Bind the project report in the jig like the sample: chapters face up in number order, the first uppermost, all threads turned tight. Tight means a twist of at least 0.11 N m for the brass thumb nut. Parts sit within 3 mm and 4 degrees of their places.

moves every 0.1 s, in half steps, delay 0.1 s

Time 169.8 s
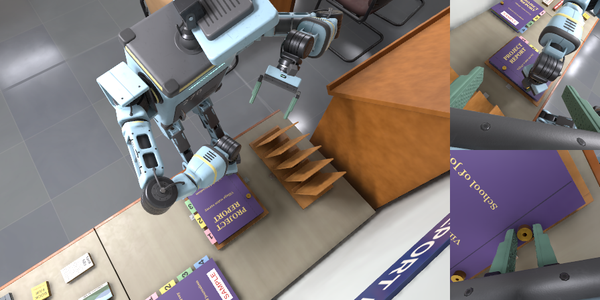C565 R498788362500600500479500598019e447708309 L531698379462564434410493544110e591696472

R500500500500608500500
R500500500502616499500e490520500
R500500500502618499496
R500500500502618499500
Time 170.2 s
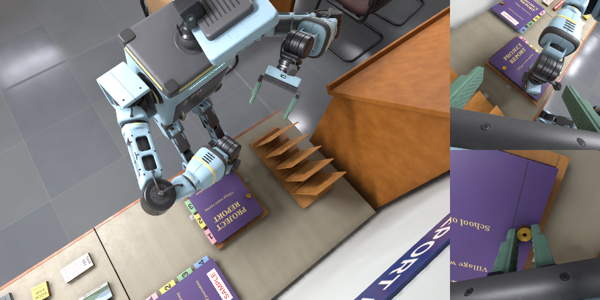C565 R498788362500600500554500584019e445712309 L530698378462564434410493544110e591696472

R501500502502616499500
R501500502502616499500
R501500502502618499500
R501500502502618499500e493522503
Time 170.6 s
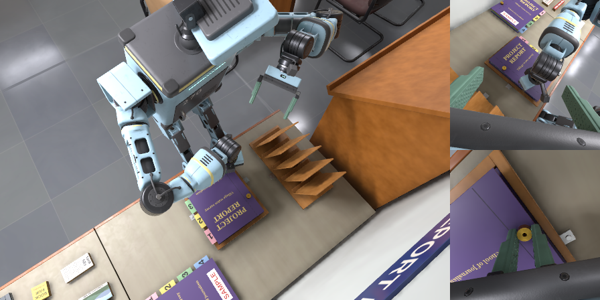C565 R498788362500600500599500512019e443718310 L530698378462564434410493544110e591696472

R503500503500616497500
R503500503500616497500
R504500502502616499500
R503500500502616499500
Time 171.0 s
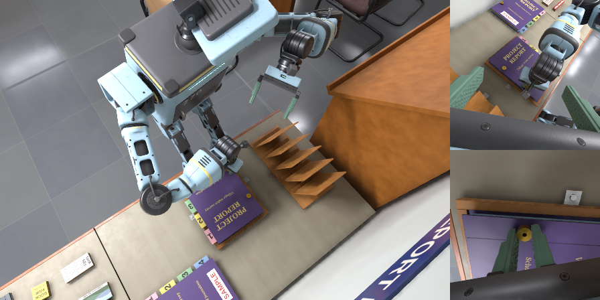C565 R498788362500600500573500432019e441723311 L530698378462564434410493544110e591697472

R503500500499616498500
R504500499499618498500
R504500499499618498500e493524508
R503500497499616498500
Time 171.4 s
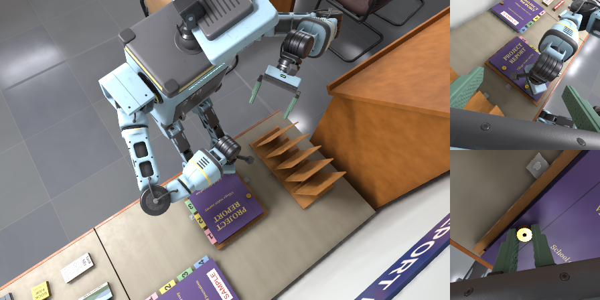C565 R498788362499600500494500400019e438730313 L530698379462564434410493544110e591697472

R503500497499616498500
R503500497499618498500
R502500496499618498500
R502500496499616498500
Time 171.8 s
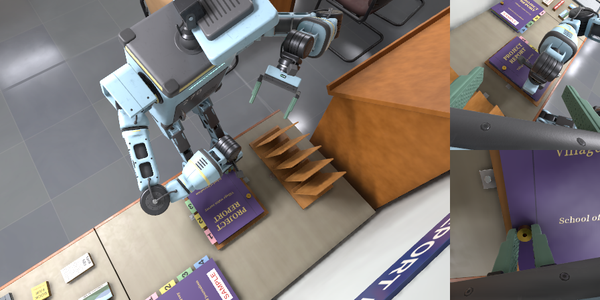C565 R498788363500600501420500440019e437736315 L530698379462564434410493544110e591697472

R501500494499616498500e491528515
R499500498500612500500
R499500498498586501500
R499500498498556501500
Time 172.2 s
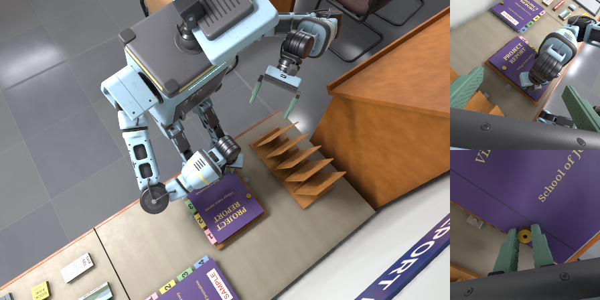C565 R498788362500600500402500519018e435743318 L531698379462564434410493544110e591697472

R499500498500540500500
R499500498500538500500
R499500498500538500500
R499500498500536500500
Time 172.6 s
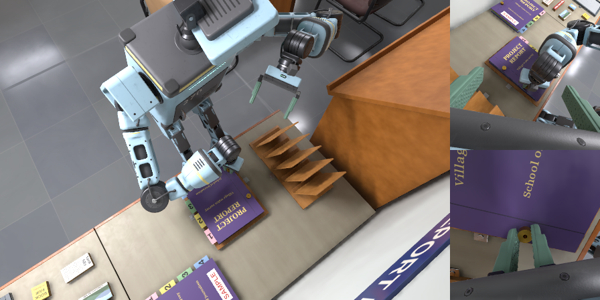C565 R498788362500600500413500549018e434747321 L531698379462564434410493544110e591697472

R499500498500522500500
hold
hold
R499500498498450501511
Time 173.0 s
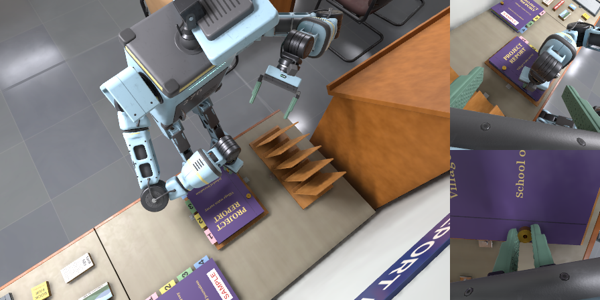C565 R498788362500600500421500561018e433748322 L531698379462564434410493544110e591697472

R502500499498400501500
R500500500500380500500e510458474
R500500500500380500500
R500500500500380500500
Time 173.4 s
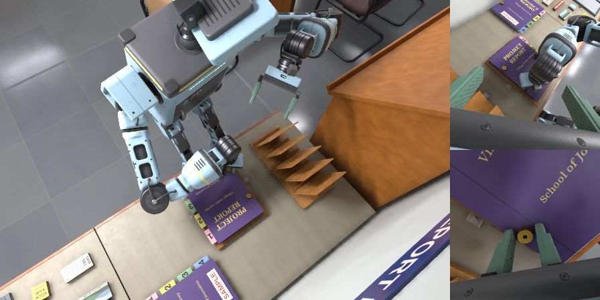C565 R498788362500600500400500496029e435743318 L530698378462564434410493544110e591697472

R501500502501380502500
R500498500501380502500
R500498500500380500500
R500500500500380500500e510464487
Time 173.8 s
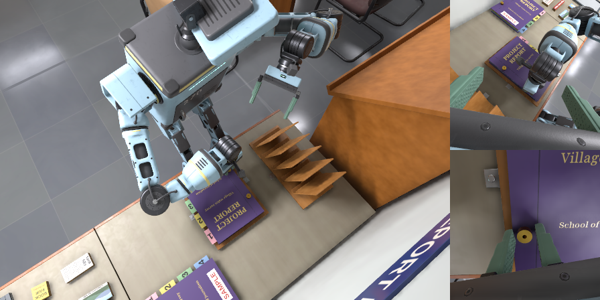C565 R498788362500600500441500419029e437736315 L531698378462564434410493544110e591697472

R500500500500380500500
R502500499500380500500
R500500500501382502500
R500500500500382500500e511468491
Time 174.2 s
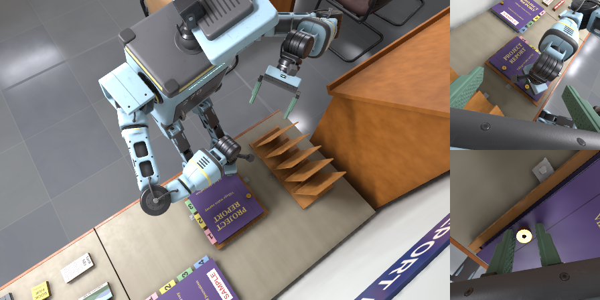C565 R498788362500600500527500404029e439729312 L530698378462564434410493544110e591696472

R501500502500380500500
R501498502498380501500
R500498500498380501500
R500500500501380502500
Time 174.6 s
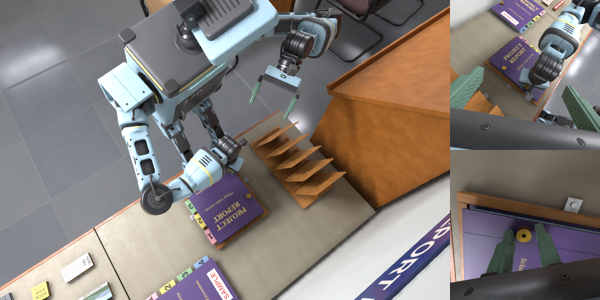C565 R498788362500600499592500461029e441722311 L531698378462564434410493544110e591697472

R500500500501380502500e510468497
R500500500500380500500
R501500502500380500500
R500500503500382500500
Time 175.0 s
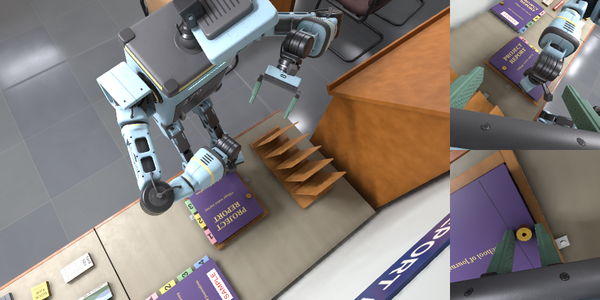C565 R498788362500600500588500548029e443716310 L530698378462564434410493544110e591696472

R502498499500382500500
R500500500498380501500e514470499
R500500500498380501500
R500500500498380501500
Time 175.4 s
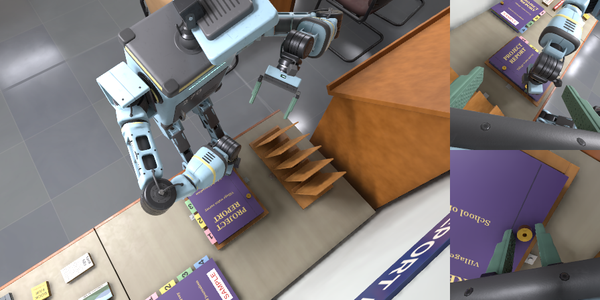C565 R498788362500600500517500598029e446711309 L530698378462564434410493544110e591696472

R500498500500396500487
R500500500500480500500
R500500500500568500500
R502500499500608500500e492518499
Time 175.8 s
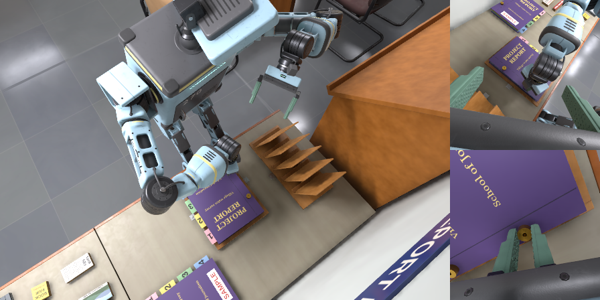C565 R498788362500600500478500598018e447707309 L530698379462564434410493544110e591696472

R500500500502616499500
R500500500502616499497
R500500500500616500500
R500500500500618500500e493522501
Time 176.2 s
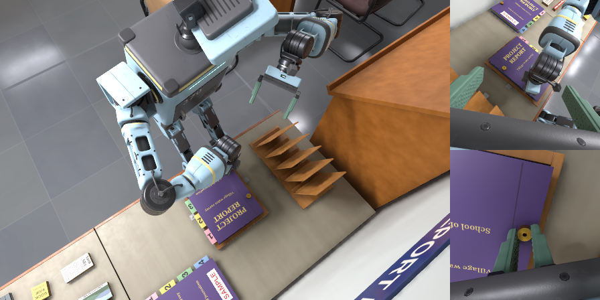C565 R498788362500600500560500580018e445712310 L530698378462564434410493544110e591696472

R500500500502616499500
R500500500502616499500
R501500502502616499500
R501500502502616499500
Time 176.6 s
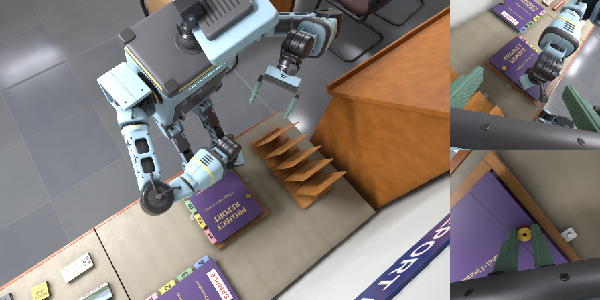C565 R498788362500600500600500505018e443718310 L530698378462564434410493544110e591696472

R501500502500616497500e493524503
R501500502499618498500
R503500500500618500500
R503500500502616499500
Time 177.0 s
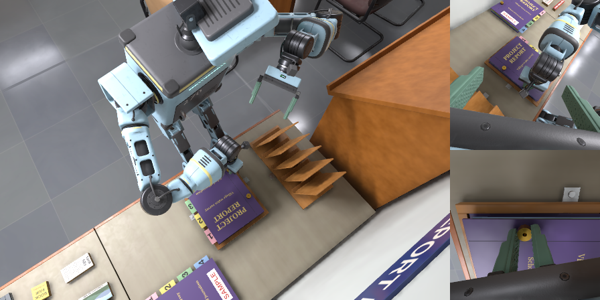C565 R498788362499600500568500427018e441723311 L530698378462564434410493544110e591697472

R503500500500616497500
R503500500499616498500
R503500497499616498500e492524509
R503500497499616498500
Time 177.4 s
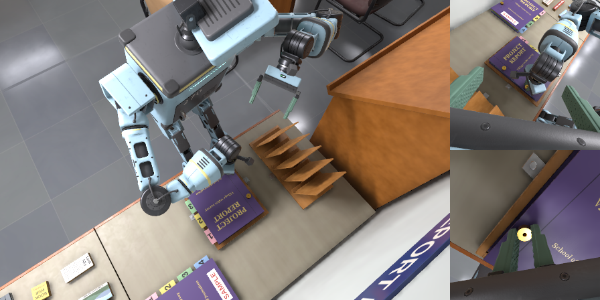C565 R498788362499600500488500401018e439730313 L530698378462564434410493544110e591697472

R503500497499616498500
R502500496499616498500
R502500496499618498500
R502502496499618498500e490528513
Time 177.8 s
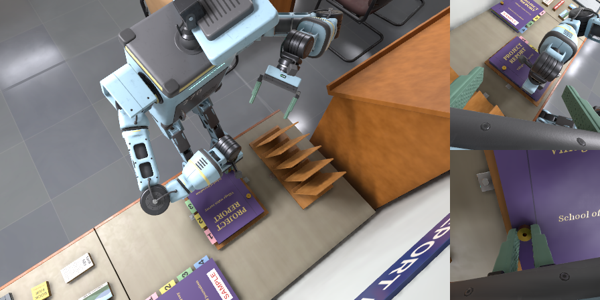C565 R498788363500600501416500445018e437737315 L531698379462564434410493544110e591697472

R501502494499616498500
R501502494499616498500
R499502496498608501500
R499502496498568501500
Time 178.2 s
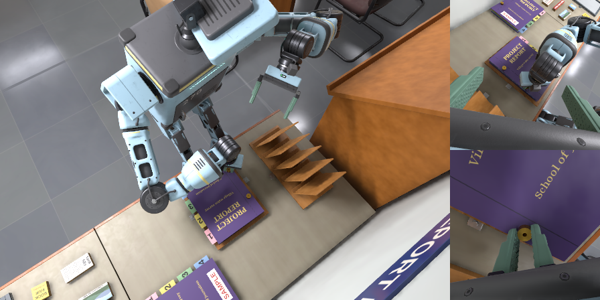C565 R498788363500600501404500529018e435744319 L531698379462564434410493544110e591697472

R499502496498526501500
hold
hold
R500500500500500500500
hold
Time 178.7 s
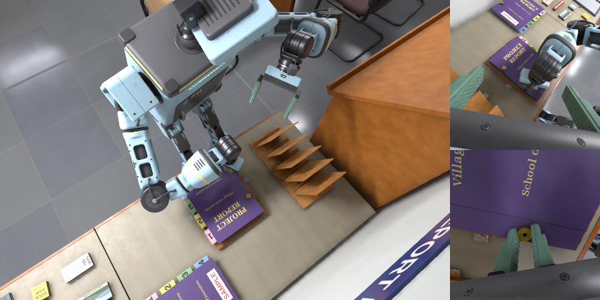C565 R498788363500600501412500548018e434747321 L531698379462564434410493544110e591697472

hold
hold
R500500497498448501511
R499500496498398501500
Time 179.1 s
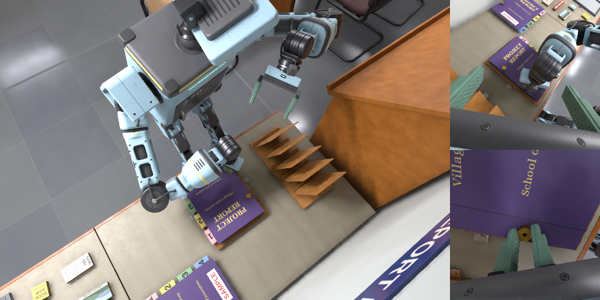C565 R498788363500600501410500544020e434747321 L530698378462564434410493544110e591697472

R500500497500380500500
R500500500500380500500
R500500500500380500500
R500500500500380500500e508462481
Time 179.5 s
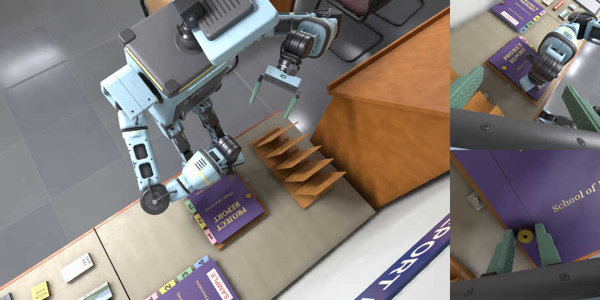C565 R498788362500600500409500458029e436740317 L530698378462564434410493544110e591697472

R500500500500382500500
R500498500500382500500
R500500500501380502500
R500500500501380502500
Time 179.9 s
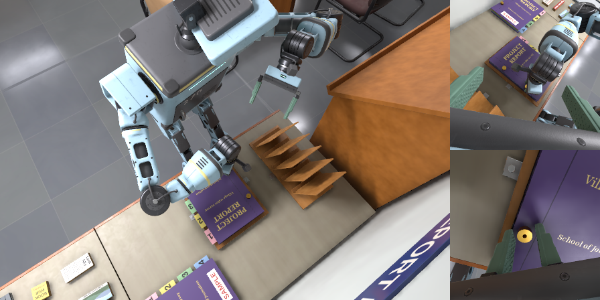C565 R498788362500600500476500403029e438733313 L530698378462564434410493544110e591697472

R500500500500380500500e511466488
R501498502500380500500
R500498500500382500500
R500498500500382500500
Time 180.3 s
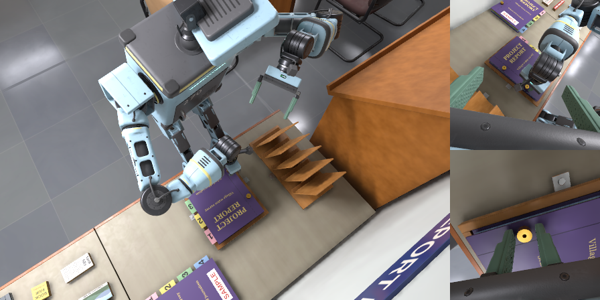C565 R498788362500600500561500421029e440726311 L530698378462564434410493544110e591697472

R500500500500380500500
R501500502498380501500e513468497
R502500499498380501500
R502500499501380502500
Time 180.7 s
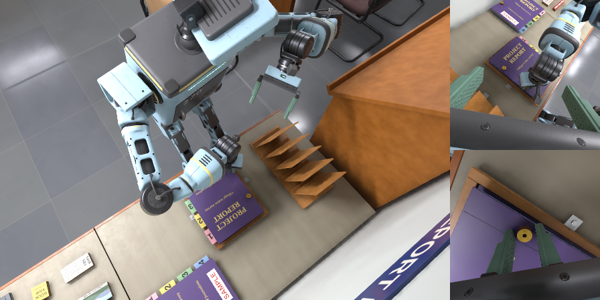C565 R498788362500600499600500498029e442720310 L530698378462564434410493544110e591697472

R498502501501380502500
R501498502500382500500e513470497
R501500502498380501500
R500500500498380501500
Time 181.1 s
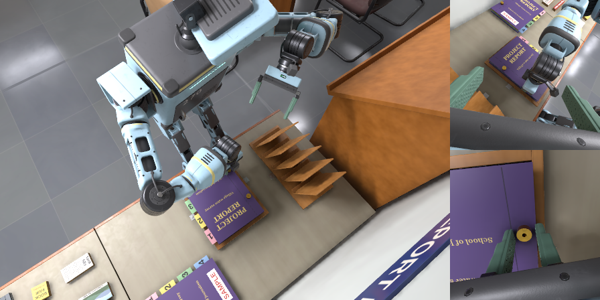C565 R498788362500600500564500577029e444714309 L530698378462564434410493544110e591696472

R500500500500380500500
R500498500500380500500
R500500500500380500500e514470501
R500500500498398501487
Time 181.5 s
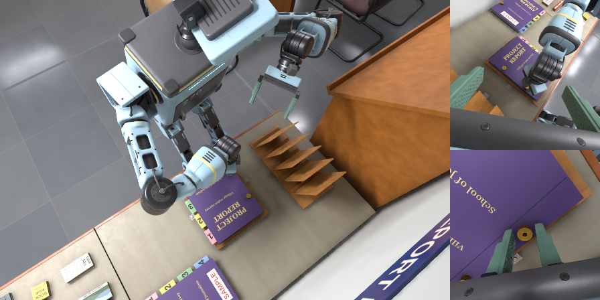C565 R498788362500600500480500598029e446709309 L530698378462564434410493544110e591696472

R500500500500480500500
R500498500500568500500
R502498499500612500500
R500500500500620500500
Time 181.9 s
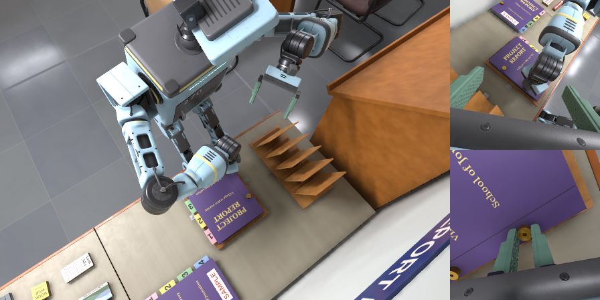C565 R498788362500600500484500599018e447707309 L530698378462564434410493544110e591697472

R500500500502620499497
R500500500502620499500
R500500500502620499500e491520502
R501500502500620500500
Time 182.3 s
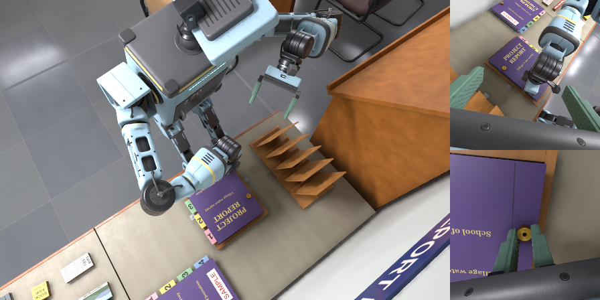C565 R498788362500600500568500574018e445713309 L530698378462564434410493544110e591697472

R501500502500620500500
R501500502500618497500
R501500502500618497500
R501500502502620499500
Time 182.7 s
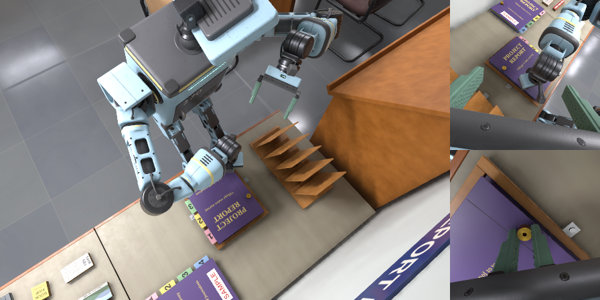C565 R498788362500600499600500493018e443718310 L530698378462564434410493544110e591697472

R501500502502620499500
R503500500500620497500e491524505
R503500500500620497500
R503500500500618497500
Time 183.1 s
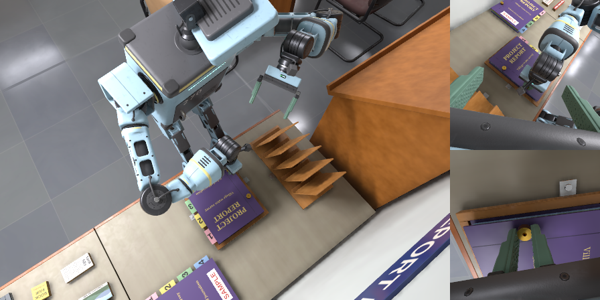C565 R498788362500600500557500418018e440725311 L530698378462564434410493544110e591697472

R503500500499618498500
R504500499499620498500
R504500499499620498500e490526510
R503500497500620497500
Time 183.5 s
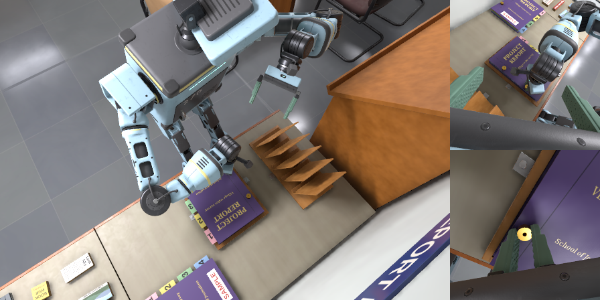C565 R498788362500600500472500404018e438731313 L530698379462564434410493544110e591697472

R503500497499620498500
R502500496499620498500
R502500496499620498500
R501500494499620498500e493530513
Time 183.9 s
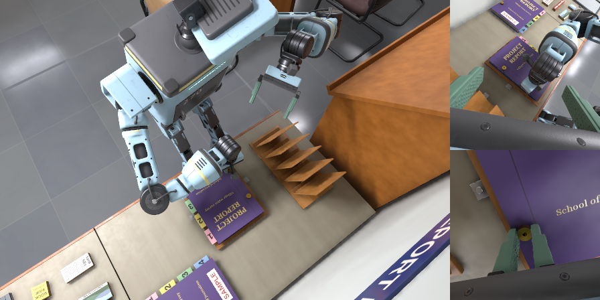C565 R498788363500600500407500462018e436738316 L531698379462564434410493544110e591696472

R501500494499620498500
R501500494500612500500
R499502496498570501500
hold
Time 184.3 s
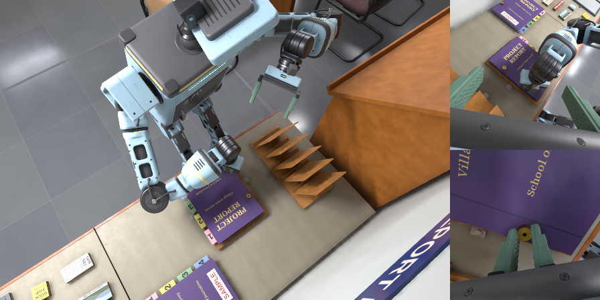C565 R498788362500600501410500543018e434745320 L531698379462564434410493544110e591697472

R499500496498504501500
hold
hold
R500500500500500500500
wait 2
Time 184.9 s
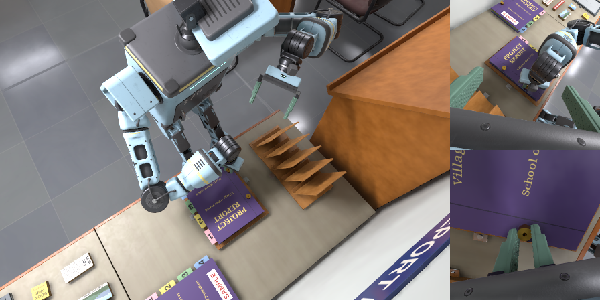C565 R498788362500600501412500547018e434747321 L530698379462564434410493544110e591697472

hold
R500500497498448501511
R499500496500398500500
R500500497500382500500
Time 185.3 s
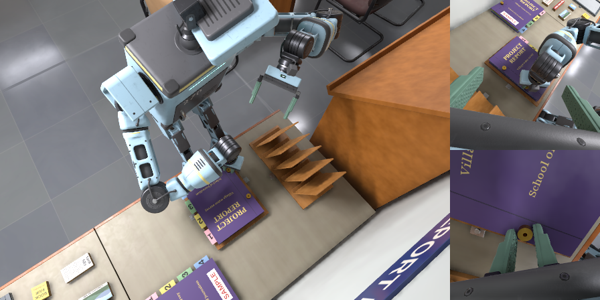C565 R498788362500600500403500523029e435745320 L530698379462564434410493544110e591697472

R500500500500382500500
R501500502500382500500e510462481
R500500500500382500500
R500500500500382500500
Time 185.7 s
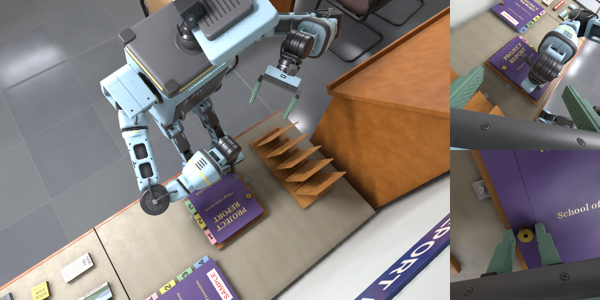C565 R498788362500600500421500439029e436738316 L530698378462564434410493544110e591697472

R500500500500380500500
R500498500500380500500
R500498500500382500500
R500500500500382503500e512466490
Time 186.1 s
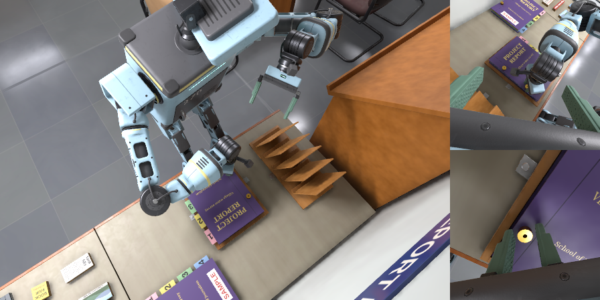C565 R498788362501600500498500400029e438731313 L530698378462564434410493544110e591697472

R500500500500382503500
R503500500500382500500
R501500502500380500500
R500498500500380500500e511468491
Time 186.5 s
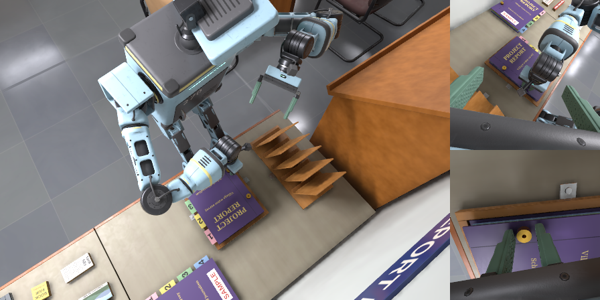C565 R498788362500600500576500435029e440725311 L531698378462564434410493544110e591697472

R500498500500382500500
R500500500501382502500
R500500500501380502500
R500500500500380500500e512470498
